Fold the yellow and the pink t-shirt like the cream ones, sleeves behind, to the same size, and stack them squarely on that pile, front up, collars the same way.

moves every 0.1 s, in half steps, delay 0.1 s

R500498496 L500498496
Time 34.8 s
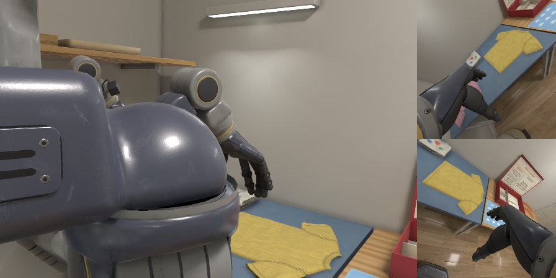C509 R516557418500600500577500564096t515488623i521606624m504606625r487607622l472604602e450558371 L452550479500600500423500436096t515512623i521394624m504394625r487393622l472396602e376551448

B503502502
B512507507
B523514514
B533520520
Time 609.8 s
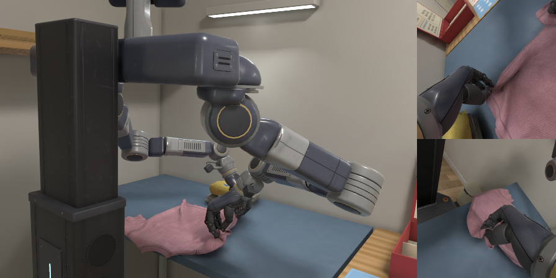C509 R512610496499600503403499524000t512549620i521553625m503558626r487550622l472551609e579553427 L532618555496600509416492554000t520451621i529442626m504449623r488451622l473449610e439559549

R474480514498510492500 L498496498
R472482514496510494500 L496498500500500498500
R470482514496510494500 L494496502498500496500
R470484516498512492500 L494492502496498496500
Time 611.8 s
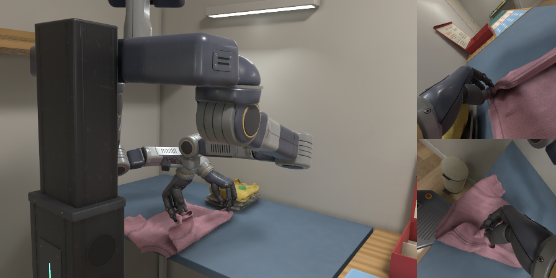C509 R480609515528594482426533559000t512550620i523553625m503557627r487549622l472551609e557545476 L521615562528595489417530546000t519451621i529442626m504449624r488451622l473449610e423571540

R488522506498506496500m502487493 L492508502496498494500
R490524504500504498500 L494508502496500494500
R492528502 L496508500
R496528500500502498500 L498510498
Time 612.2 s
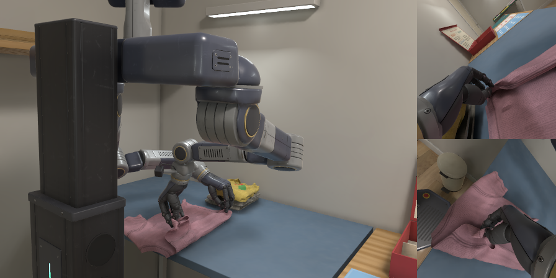C509 R478615516528594480428534560000t513550620i523552625m505557627r487549622l472550609e553547478 L520617563531594487418534545000t519451621i529442626m504449624r488451622l473449610e423573539

R498516498 L500506496500500500500e500496502
R500504498
hold
hold
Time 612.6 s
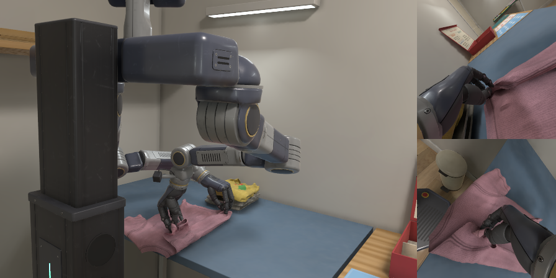C509 R478617516529594480429535561000t513550620i523552625m505558627r487549622l472550609e552548478 L520618563531594487418534545000t519451621i529442626m504449624r488451622l473449610e423572539

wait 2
L502498498
R502498496
L502498496
hold
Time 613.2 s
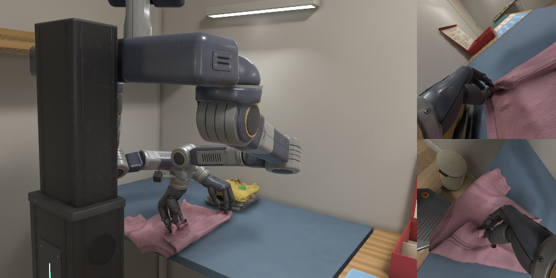C509 R478617516529594480429535561000t513550620i523552625m505558627r487549622l472550609e552548477 L520618562531594487418534545000t519451621i529442626m504449624r488451622l473449610e423572539

hold
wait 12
R496498500 L496498500
R490498504 L490498502
R488498504 L488498504
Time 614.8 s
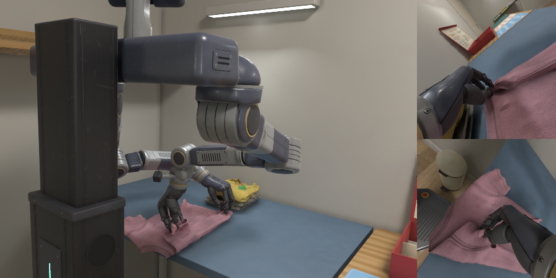C509 R477617516529594480429535561000t513550620i523552625m505558627r487549622l472550609e551548478 L519618563531594487418534545000t519451621i529442626m504449624r488451622l473449610e422572539

R490500504500500502500 L490498504
R492500504506498508500t505514492i497489494m500490495r500503500l500503500 L494498502
R494500502510498514500t503499500i498498498m499496497r500507500l500505500e518506484
R498500500512498516500t502483504i499509501m499504499r500512500l500510500
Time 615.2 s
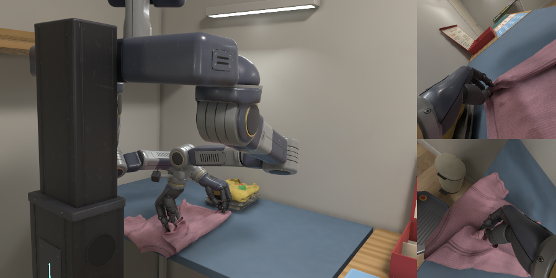C509 R475617518524596483426529561000t513550620i522553625m504558626r487552622l472553609e552549477 L518618564532594487418534545000t519451621i529442626m504449624r488451622l473449610e422572539

R498498500512498516500t503484505i499506501m500501499r500508500l500507500
R496498500512498516500t504477504i499511500m501507499r500509500l500509500
R496498500512498516500t501491501i499504500m500503500r500503500
R496498502510498516500t500493500i500506500m500506500r500506500l500508500
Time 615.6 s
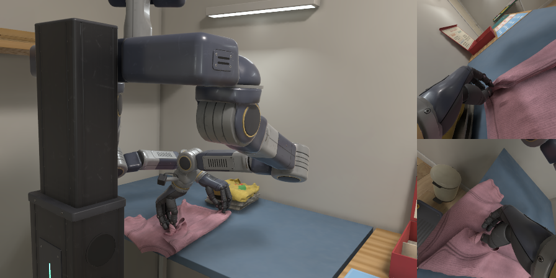C509 R474617519512599493423514562019t516529625i521563625m504563625r487563622l472563609e557553471 L518618564531594487418534545000t519451621i529442626m504449624r488451622l473449610e422572539

R496498502510498516500t499499500m500503500
R496498500512498516500t499497500i500504500m500505500r500506500l501506500
R496498500512496516500i500503500
R496496502512498516500t500496500i500504500m500504500r500504500l500504500
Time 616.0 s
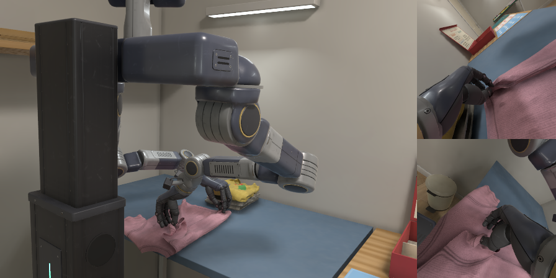C509 R473616520499600501421499561026t515526624i521567625m504568625r487568622l473570609e560557464 L518618564531594487418534545000t519451621i529442626m504449624r488451622l473449610e422572539

R498496500512498516500l500503500
R498496500512498516500
R496496500510498516500
R492498502
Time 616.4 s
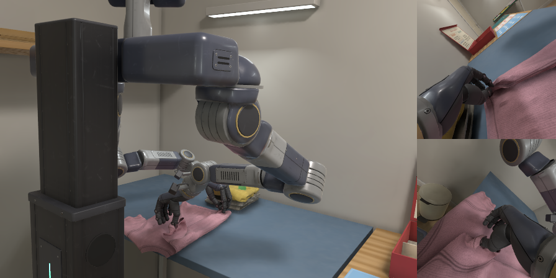C509 R471616521487599510421484559032t515524625i521570625m504570625r487571622l473573609e563561458 L518618564531594487418534545000t519451621i529442626m504449624r488451622l473449610e422572539

R486500504502500502500
R484500506 L498500498
R484500506
R486498506e492494518
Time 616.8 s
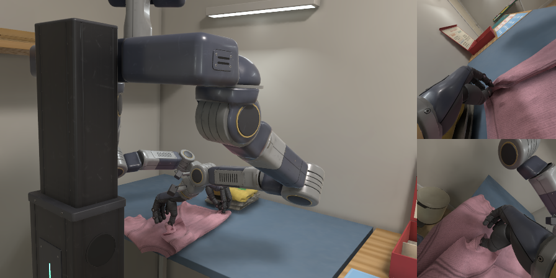C509 R468616523486598510421483559032t515524625i521570625m504570625r487571622l473573609e561562459 L518618564531594487418534545000t519451621i529442626m504449624r488451622l473449610e422572539

R486498506e492494518
R486500506
R484500506
R484498506
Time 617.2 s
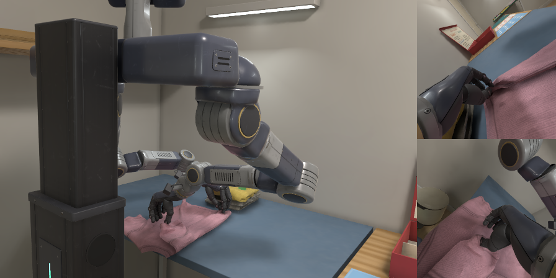C509 R465616525486598510421483559032t515524625i521570625m504570625r487571622l473573609e558562463 L518618564531594487418534545000t519451621i529442626m504449624r488451622l473449610e422572539

R484498504
R486500506
R486500506
R486498506
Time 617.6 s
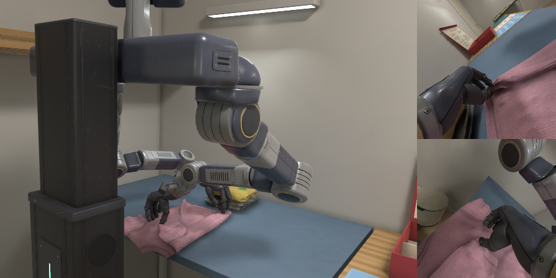C509 R461616527486598510421483559032t515524625i521570625m504570625r487571622l473573609e555562465 L518618564531594487418534545000t519451621i529442626m504449624r488451622l473449610e422572539

R486498504
hold
R498500498
hold
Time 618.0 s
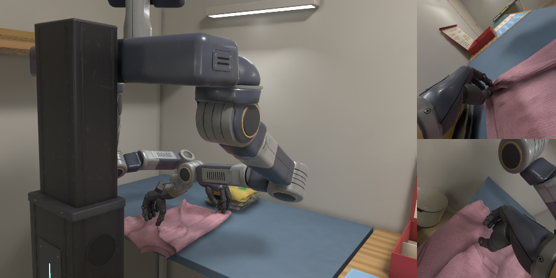C509 R460616527486598510421483559032t515524625i521570625m504570625r487571622l473573609e554562466 L518618564531594487418534545000t519451621i529442626m504449624r488451622l473449610e422572539

R500498498
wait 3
L500498498504500506500i490521491
L500496498508500512500t499484491i491517493m500503498r500498500l499498500
L498496498510500516500t497502500i492506497m500495501r500493500l500495500
